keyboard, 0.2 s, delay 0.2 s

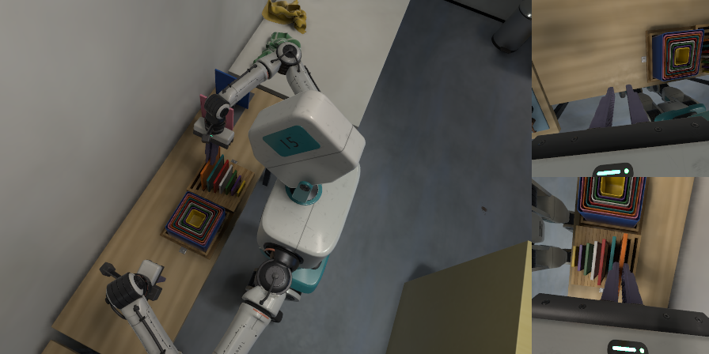R -87 1149 606, -10 97 -21, -91 0 42, 7. L -206 1084 155, 8 98 19, 38 -21 90, 24. Base. Camera 2172, 9 90 43, 99 -10 0

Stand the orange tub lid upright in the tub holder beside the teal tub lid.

R> x7
